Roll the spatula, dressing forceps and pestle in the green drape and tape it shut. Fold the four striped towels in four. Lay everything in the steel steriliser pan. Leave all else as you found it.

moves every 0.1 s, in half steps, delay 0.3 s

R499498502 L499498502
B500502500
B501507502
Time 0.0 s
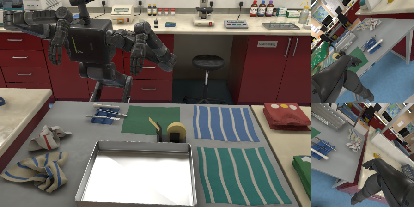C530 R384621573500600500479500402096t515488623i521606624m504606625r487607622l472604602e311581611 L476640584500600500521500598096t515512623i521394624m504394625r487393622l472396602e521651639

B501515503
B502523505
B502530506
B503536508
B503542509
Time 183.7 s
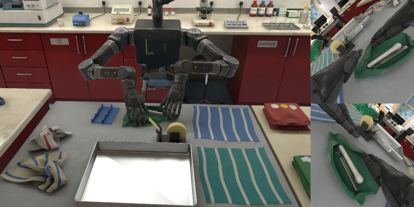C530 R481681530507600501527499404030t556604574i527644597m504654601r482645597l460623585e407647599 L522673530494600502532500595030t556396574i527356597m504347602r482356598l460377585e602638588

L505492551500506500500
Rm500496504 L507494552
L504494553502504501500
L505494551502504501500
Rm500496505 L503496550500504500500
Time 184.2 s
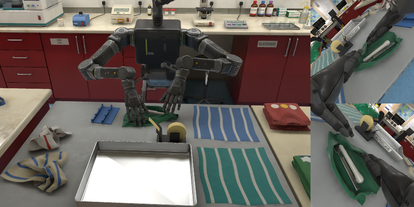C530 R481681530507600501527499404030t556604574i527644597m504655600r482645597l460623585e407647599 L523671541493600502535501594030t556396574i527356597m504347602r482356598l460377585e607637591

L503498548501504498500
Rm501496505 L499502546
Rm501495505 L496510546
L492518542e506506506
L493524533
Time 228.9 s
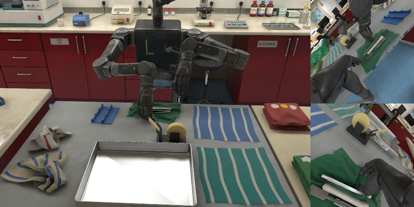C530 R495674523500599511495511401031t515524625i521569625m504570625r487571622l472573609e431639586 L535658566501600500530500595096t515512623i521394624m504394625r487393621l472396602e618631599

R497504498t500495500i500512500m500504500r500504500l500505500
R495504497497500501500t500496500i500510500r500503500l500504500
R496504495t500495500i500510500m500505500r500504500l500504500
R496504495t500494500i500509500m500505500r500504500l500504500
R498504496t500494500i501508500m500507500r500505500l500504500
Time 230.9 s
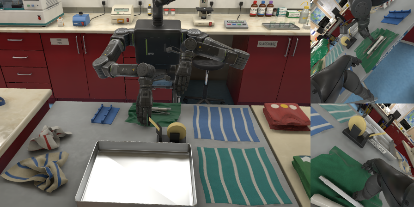C530 R494674517500600505496505400084t515499625i521596626m504600625r487595622l473594607e431638585 L535658566501600500530500595096t515512623i521394624m504394625r487393621l472396602e618631599

Ri500501500m500501501
Rm500500501
Rm499499501
Rm499498501
Rm499497501
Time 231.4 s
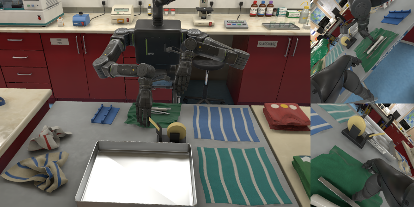C530 R494674516500600504495504400090t515495625i521598625m504603625r487598622l473597606e432638585 L535658566501600500530500595096t515512623i521394624m504394625r487393621l472396602e618631599

R496504502m500497500
Rm500496500
Rm500496500
Rm500496501
Rm500496501
hold
Rm500496501
hold
Rm500496501
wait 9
Rm500498500
hold
hold
hold
hold
hold
hold
Rm500499501
hold
hold
hold
hold
hold
hold
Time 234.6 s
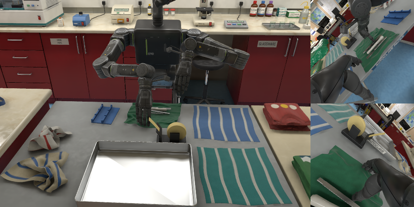C530 R494674516500600504495504400088t515495625i521598625m504598626r487598622l473597606e432638585 L535658566501600500530500595096t515512623i521394624m504394625r487393621l472396602e618631599

hold
Rm499500501
hold
hold
hold
hold
hold
Rm501500500
hold
hold
hold
hold
hold
hold
hold
hold
hold
hold
hold
Rm500500501
hold
hold
hold
Rm500501500
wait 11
R499496502501500498500 L498498499497500501500r500501500
R498486503m500500501r500499500l500501500 L498498496t500498501i500501501m500502500r500502500l500501501
R498472503498500499500t500504501i500498501m500498501r500495500l500497501 L496498495494498503500e502496504
R498462503496500500500t500501500i500498500m500498500r501500500l499500500 L495498493491496504500t500497501i500503501m500502500r500503500l500501501
R498462503491500499500t500504501i500497501m500500499r500497500l500498501 L495498493487496502500t500496501l500501501
R496468507489500498500t500499499i500500499m500500499r500501500l500501500 L494500490487496502500t500491502i500504501m500503500r500503500l500503502
R493476512487498499500t500502500i499500500m500499500l500501500 L493500489486494504500t500498500i500501500m499500500
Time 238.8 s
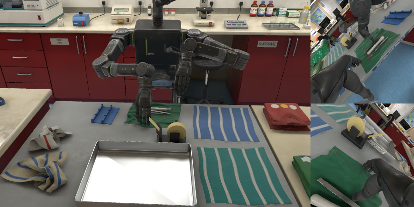C530 R494672516500600504495504400087t515496625i521598626m504598626r487596622l473597606e431637585 L535658565500600498529502596096t515511623i521396625m504395625r487395621l472397603e618631599

R490482522486498501500t500509501i500496500m500497500l500501500 L493500489485494505500t500492501i500501500m500502500r500503500l500503501
R486488536484498500500t500499500i500501500m500499500 L493500492485494505500t500501499i500495499m500502500
R482490547484498500500t500504500i500497500m500498500r500499500 L493500492486494504500t500500499i500497498m500505500r500503500l500501500
R477492556484498500500t500496499i500501499m500499500 L494502494485496503500m500505500
R474492561483498502500t500501500i500499500m500498500l500499501e447508525 L493502496485496503500t499500500m500504500r500503500l500498499
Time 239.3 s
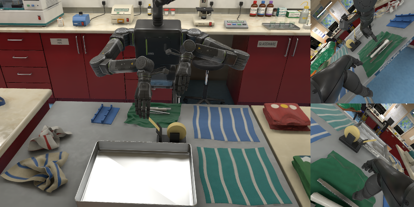C530 R493665518500600495496495400080t515501625i521595626m504596625r487596622l472597606e427636586 L534658561497599487525513596088t515503625i521404627m504397625r487399621l472401605e618632599

R474492566483496502500t500497499m500499500r500499500l500501500e446506526 L495506497484496504500
R473494567484496500500t500503500i500498500m500499500r500499500l500498501e448508530 L495508497484496504500t500498500m500502500r500502500l499499499
R473496567484498500500t500499499i500499499e453512530 L497514498482498503500t500497500i501493498m500501500
R474494566484498500500t500503500i500499500m500498500r500499500 L496514500482498503500t500488501i500497499m500503500r500501500
R476496562484498500500t500499500m500499500r500499500 L496518500482498503500t500499500i500497498m500502500r500502500l500498499
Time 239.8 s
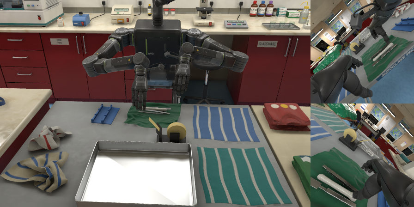C530 R487663530500598479498479402078t515501625i521594626m504594625r487595622l472596607e415638592 L532659559494597475520526594084t515503624i520405627m504403625r487403621l473405607e618636600

R479496557484496500500t501500500i500499500r500498500l500499500 L494518499482496503500t500501500i500503499m500503500r500503500l500498499
R481498549486496501500t500499500m500499500 L496520500483496502500t500497500i500494499r500502500
R486500540486498501500 L495520501485496503500t501485500i500499500m500504500
R489502531484498500500l501499501 L497518501484498504500t500501500i500498499m500501500r500501500l499498499
R492506526481498501500t500501500l501498501 L497518501482498503500t500506499i500505499
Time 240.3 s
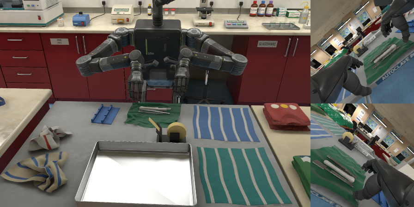C530 R481662545501594465500465406076t515502625i521592626m504593625r487594622l472594607e404641599 L532663557492591460517541590078t515498625i520405627m504406625r488406621l473408608e618641602

R492510521479500500500l501499501 L498516499482498503500i500506499r500501500
R495514520479500500500i500499500m500499500r500499500e487518518 L497516498482498503500t500502499i500498499m500501500r500501500l499497499
R494520518479500500500e489518519 L498516496482498503500i500501500m500501500l499497499
R496524519479498500500r500499500l499501500 L497516498483498502500i500503500r500501500
R495528516479498500500t500501500 L498518499483498502500e498518508
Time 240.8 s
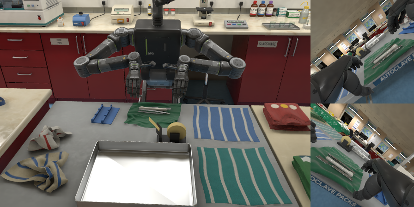C530 R479663552502587452502452413075t515502625i521592625m504592625r487593622l473593608e399645605 L531668557491584447514554583075t515497624i521407626m504408625r488407621l473410609e618648605

R495532516479500500500 L498520499482498503500i500501500r500501500l500499500
R496534514480500498500 L498520499482498503500i501501500
R497536512480500498500i500499500r500499500l500499500 L497522501485498503500
R498536511481498501500m500499500 L499524502485498503500
R498538511483498502500 L499528502487498502500
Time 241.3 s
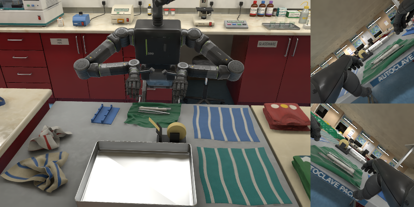C530 R477669555502578437502437422073t515503625i521591625m504591625r487592622l472593608e397652610 L530672555490575435511566574073t515497624i520409626m504409625r488408621l472408608e617653608

R499536509488500500500l501499501e502518513 L499528502490500501500
R500534504 L499528502
R501526503 L501524503
R499518502l500501500 L502518501
R501508503 L499508502
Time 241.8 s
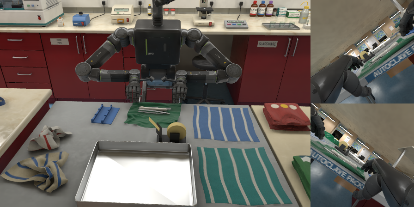C530 R477679557503567426502426433072t515503625i521590625m504590625r487591622l473591608e396659616 L530679555490567426509575566072t515497624i521410626m504409625r488409621l472408608e616660611

hold
hold
hold
R499498502
hold
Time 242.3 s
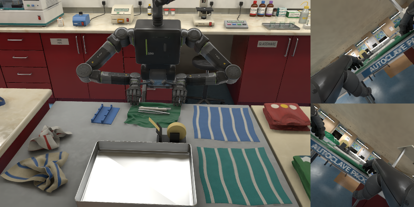C530 R477683557503567426502426433072t515503625i521590625m504590625r487591622l473592608e397660616 L530682555490567426509575566072t515497624i521410626m504409625r488409621l472408608e616661612

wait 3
R499500502 L500500500
R499502502 L499502502
R501504503 L499504502
R501504503 L499504502
hold
L501500503
R501500503 L500498504
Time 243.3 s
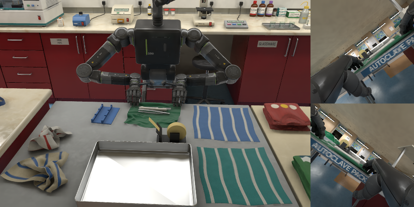C530 R477684557503567426502426433072t515503625i521590625m504590625r487591622l473592608e397660617 L530683555490567426509575566072t515497624i521410626m504409625r488409621l472408608e616661612

R500500507 L500498507e500496496
R499500509 L499498509
R500500512i500498501m500498500 L501498510
R500500512 L500498512
R500498512 L502498513
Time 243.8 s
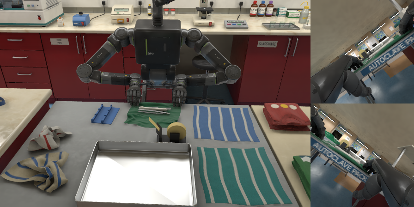C530 R477684558503567426502426433073t515503625i521591625m504591625r487591622l473592608e397661617 L530683556490567426509575566073t515497624i521410626m504409625r488409621l472408608e616661612

R500498512i500497500m500497500 L500498512
R500500512i500496500 L500498512
R500500512 L500498512
R500500512 L500498512
R500500512m500497500 L500498512
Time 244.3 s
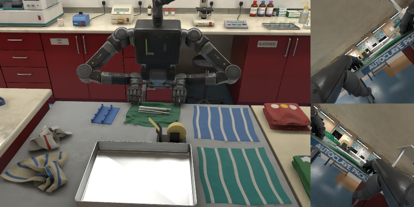C530 R477684560503567426502426433073t515503625i521591626m504591625r487591622l473592608e396662618 L530683558490567426509575566073t515497624i521410626m504409625r488409621l472408608e616661613

R498500511 L500498512
R499500509 L499498509
R499500509i500496500 L500498507
R500500507 L499498506
R499500506e499496497 L500498504
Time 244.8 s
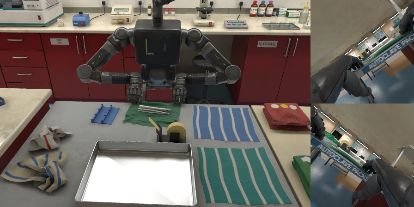C530 R477684563503567426502426433072t515503625i521591626m504590625r487591622l473592608e396662619 L530684560490567426509575566073t515497624i521410626m504409625r488409621l472408608e617662614

R500500504 L500498504
Rm499497500
hold
hold
hold
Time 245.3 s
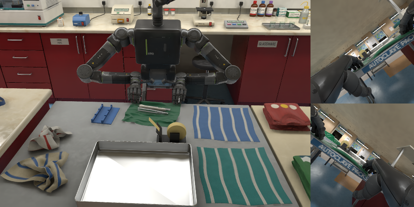C530 R478684564503567426502426433072t515503625i521590625m504590625r487591622l473592608e396662618 L530684561490567426509575566073t515497624i521410626m504409625r488409621l472408608e617662614

L499492495
Rm501498500 L498486487
L498486480
L500492477
Ri500496500 L500498477
L499500478
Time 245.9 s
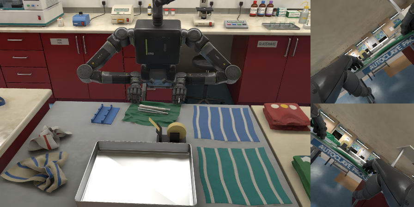C530 R478684564503567426502426433072t515503625i521590625m504590625r487591622l473592608e396662618 L530682560490567426509575566073t515497624i521410626m504409625r488409621l472408608e617662613

L498504487e498494492
L500506496
L500506500
L500504500
L499502502
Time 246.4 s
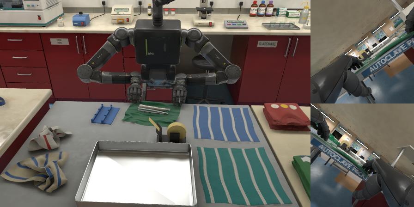C530 R477684564503567426502426433072t515503625i521590625m504590625r487591622l473592608e396662618 L530683555490567426509575566073t515497624i521410626m504409625r488409621l472408608e616661612

L499500502
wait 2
Li499500500
L500500500
Ri500497501 L500502500
hold
L499502502
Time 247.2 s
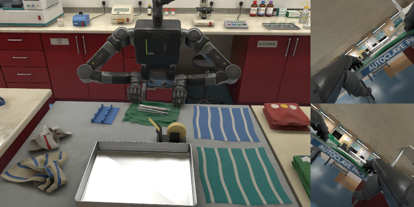C530 R478684564503567426502426433072t515503625i521590625m504590625r487591622l473592608e396662618 L530684555490567426509575566073t515497624i521410626m504409625r488409621l472408608e616661612

Lm500501500
L501502503
Li501502500m500502500
L501500505i501503500
Ri500496500 L500500507
L500500512m500503500
L499502513i500504500
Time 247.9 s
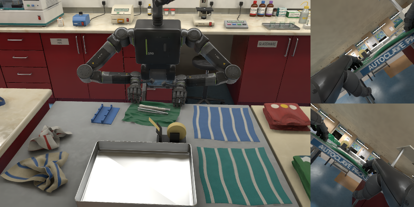C530 R478684564503567426502426433072t515503625i521590626m504590625r487591622l473592608e396662618 L530684555490566426509575566074t515497624i521408625m504408625r488409621l472408608e616661612

L501500514m500503500
L501500514m500503500
Ri499497500m499499501 L501502514m500503500
L501502514m500503500
L501502514
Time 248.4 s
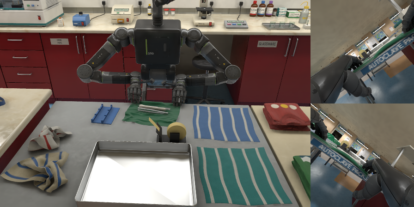C530 R478684564503567426502426433072t515503625i521590626m504590625r487591622l473592608e396662618 L530684557489566426509575566073t515497624i521409625m504409625r488409621l472408608e616662613

Rm500499500 L500502512i499504501
L501502510
Rm501498499 L500502507
Ri500496500 L501502505
Lm500504500
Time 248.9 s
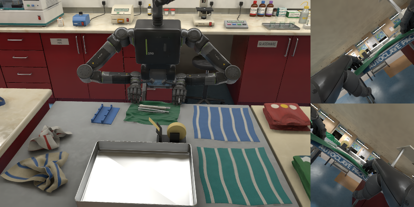C530 R478684564503567426502426433072t515503625i520590625m503590626r487591622l473592608e397662618 L530684560490566426509575565073t515497624i521409625m504409625r488409621l472408608e616662614

Ri501496500 L501502503
Li500505500
hold
Rt500502500i500497500m500498500r500498500l500499500 Lt500497500i500502500m500502500r500503500l500502501
R501502498497500501500t500504500i500496500r500493500l500494501 L500502500500500500500t500492501i500502500r500506500l500505501
R500502496493498500500t500501500i500497500r500498500l500498500 L499502497497500501500t500496500i500503500m500503500r500503500l500503501
R500502496491498499500t500503500i500496500r500496500l499499499 L498502496495500501500t500496500m500502500r500504500l500504500
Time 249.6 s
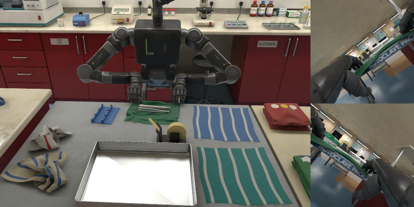C530 R477684564503567426502426433072t515503625i521590625m504590625r487591622l473591608e396662618 L530684561490566426509575565072t515497624i521410625m504410625r488409621l472408608e617663614

R500500496491500499500t500512500i500492501m500496500r500496500l499500499 L498502496493498500500t500492500i500506500m500504500r500503500
R501500494491500499500t500503500i500496500r500499500l499503499 L498500496493498500500t499500500i500505500m500504500r500501500l500501500
R501500494491500499500t500508500i500493500m500496500r500496500l499500498 L498500496493500500500t500494500i500505500m500503500r500503500l500501500
R500502496491500499500t500498500i500498500m500498500r500499500l499505498 L498500496493500500500t500502500i500503500r500501500l500501500
R502502497491500499500t500503499i500498500r500497500l499500498 L499500497493500500500t501500500i500505500m500505500r500503500l500502500
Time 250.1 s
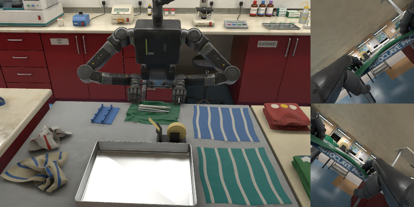C530 R478683563503562421502421438059t515513625i521586625m504586625r488584622l473582611e397663619 L530684560490562422508578562060t515487624i521412625m504412625r488415621l472414609e616664614

R502500497489500498500t500510499i500493500m500497500r500497500l500498499 L499498497492500502500t500501500m500505500
R502498497488498500500t500501500i500494500m500495500r500498500l500497500 L499498497492500502500t500494500m500501500r500503500l500502500
R502498497490498501500t500499500i500499500m500499500r500498500 L499498497493500500500t500499500m500502500l500502500
R499500497491500499500t500503500i500497500m500499500r500496500l500497500 L498498499493500500500t500498500i500505500m500505500r500503500l500503500
R499498497489500498500t500499500m500498500r500498500l500499500 L498496499493500500500i500505500
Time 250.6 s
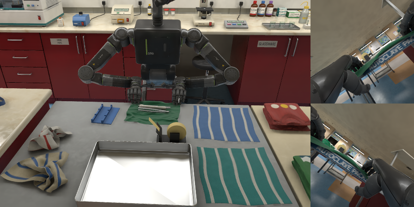C530 R478683562504555417502417445050t515519624i521583625m504583625r488581622l473582609e397664619 L529683559489557419507582557057t515488624i521416625m504416625r488418621l472416609e615665615

R499498497491500499500t500502500m500499500r500497500l500498500 L500496500493500500500t500497500i500505500m500505500r500504500l500503500
R501496498493500500500t501512498i500492499m500495499r500497500l500498500 L500498500495500501500t500498500i500501500m500501500r500504500l500504500
R501496498496500500500t501522496i499488499m500494499l500497500 L500496500495500501500t500490499i500505500m500503500r500504500l500504500
R499496497t500498500i500499500m500499500 L500496500495500501500t500499500i500502500r500501500l500502500
R499496497497500501500t499492502m500496501r500497500l500497500e500494493 L500494500495500501500t500498500i500505500m500505500r500503500l500502500
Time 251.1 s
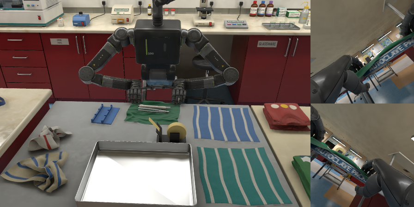C530 R478683561504549413502413451047t515518624i521580625m504581625r488577622l472580609e398665620 L529683558489552415507585552048t515484624i521421625m504420625r488422621l472420609e615666615

R498496499497500501500 L500494500496500500500t500499500i500501500m500501500r500503500l500503500
R500492500496500500500t500498500m500496500r500497500l500497500 L500494500496500500500t500490498i500505499m500502499r500503500
R500492500t500502500i500499500m500499500r500497500 L500494500493500500500t500499500i500502500m500503500
R498492499t501511498i500494500m500498499l500498500 L499494502t500499500i500504500m500505500r500503500l500502500
R500492500498500499500t500502500i500496500m500496500r500498500l500498500 L501494503496500500500t500502501i500503501l500502500
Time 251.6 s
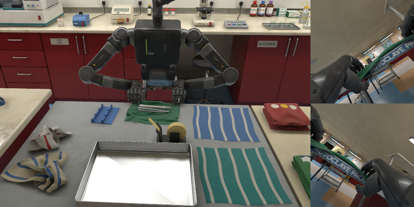C530 R478682560504546411502411454039t515522624i521578625m504574625r488573622l472575609e398665619 L529682557489548413507588548037t515477624i521425625m504424625r488427621l472426609e614666615

R500492500t500501500i500496500m500495500r500497500l500496500 L501492503497500501500t500498500i500501500m500501500r500503500l500503500
R501492503t499498501i500496500 L501492503t501485497i500507499m500503499r500503500l500504500
R499490502t500501500i500496500m500496500r500497500l500497500 L499490502t500497500i500505500m500505500r500503500
R498490503t500501500i500496500 L499490502e500494493
R501490503t500503500i500496500m500496500r500497500l500497500 L501490503t500498500i500502500m500501500r500503500l500503500
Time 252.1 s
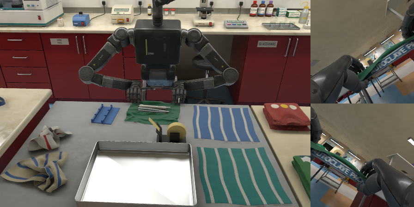C530 R478680559504545411502411455029t515526624i521572625m504569625r488569622l472570609e398665619 L529681557488545412506589545027t515472623i521430625m504429625r488431621l472429609e614666615

R501492503i500496500 L501492503t502481494i500509497m500504498r500504500l500504500
R500490504t500503500i500496500m500496500r500496500l500496500 L500492504t502477492i500511496m500505498
R499490506t500501500i500499500m499500500 L500490504t503473488i500515495m500508498r500503500l501503500
R500490504t501509498i500496499m500498499 L501490503m500506498
R501494503t500501500i500499500m500499500 L501492503t502486494m500504499r500503500l500503500
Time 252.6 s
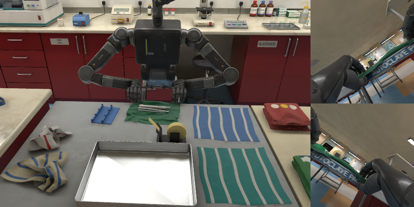C530 R478679560504545411502411455021t515529624i521566625m504565625r488565622l472567609e398664619 L529679558488545412506589545008t516461621i521439624m504435624r488436621l472434609e615665615

Rt500503499i500498500r500496500l501496500 Lt502491496i499510497r500503500l500503500
Rt500509497i500495499m500497499 Lt501497499i499508498m500500501r500503500l500503500
Rt499498500i500501500m500501500r500499500l501500500 Lt500501502i499506499m500499502r500503500l500503500
Rt500502500i500499500m500499500r500498500l500498500 Lt500504503i500504500m500498502
Rt501506499i500497499m500498500 Lt500506503r500502500l500502500
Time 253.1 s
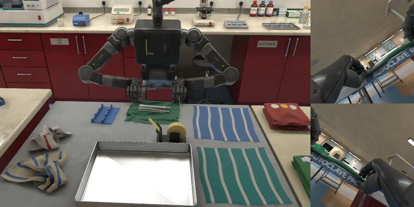C530 R478677560504545411502411455014t516534623i521562625m504562625r488561622l472563609e398664619 L529678558488545412506589545000t516451619i521439624m504442622r488440621l472438609e615665615

Rt501509497i499495498m500497499 Lt500506502r500502500l500502500
R502500501t500505498i500496499r500499500l500498500 Lt500504502i500501500
Rt500500501i500500501m500499500r500499500 Lt500504501i500499500
Rt500496502i500502501m500500501 Lt500503501
Rt500495502r500499500 Lr500501500l500501500
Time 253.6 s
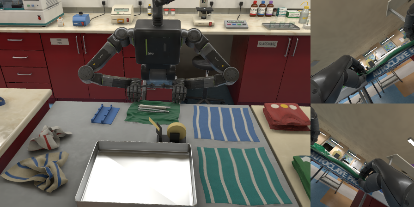C530 R478678561504545411502411455002t516541621i521558623m504560624r488558622l473560609e398664619 L529678558488545412506589545002t515458622i521443624m504440625r488444621l472442609e615665615

Rr500498500l500499500 Lt500502501
Rt500497501i500501501 Li500499501
Rt500497501
hold
Rl500499500 Lm500500501
hold
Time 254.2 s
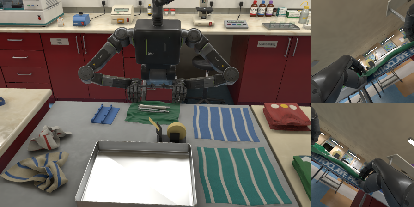C530 R478678560504545411502411455008t516536623i521560625m504559625r488555622l472558609e398664619 L529678558488545412506589545008t515463624i521441625m504440625r488445621l472443609e615665615

R499496502502500501500r500501500l500501500 L499498502503500499500t500501500r500499500l500499500
Ri500499500m500499500r500504500l500504500 Li500501500m500501500r500498500l500498500
R501496503502500501500t500503499i500498499r500499500l500499500 L499494502t500502500m500502500r500496500l500496500
R501496503503500499500t501511497i500494498m500497499l500498500 Lt500499500i500502500r500499500l500499500
R501492503503500499500t502523491i500488496m500494498 L500492500502500501500t500497499i500502499r500503500l500503500
R499492502503500499500t504529485i499484493m500492496 L500492500503500499500t501489497i499506498m500502499r500505500l501505500
R499490502504500500500t504528485i499484493m500493496r500499500l500499500 L500490500505500499500t502478491i499511495m500506497
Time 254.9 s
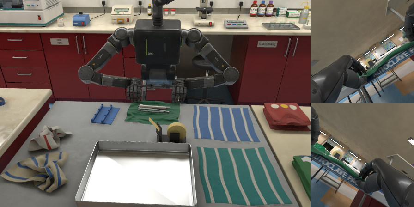C530 R478678560504546411502411454008t515536624i521559625m504559625r488557622l472559609e398664619 L529678558488546412506589546008t515464624i521441626m504441625r488443621l472441609e615665615

R500488500508500502500t504526486m501494497 L500488500507500500500t504470485i499516493m500509496
R500490500506500501500r500499500l500499500 Lt505470483i499517492
Rt504526486i499481492m501493497r500498500l500498500 Lt505471484i499518492
Rm500492497 L499498502501500498500i499519492m501505498r500501500l500501500
Li499520492
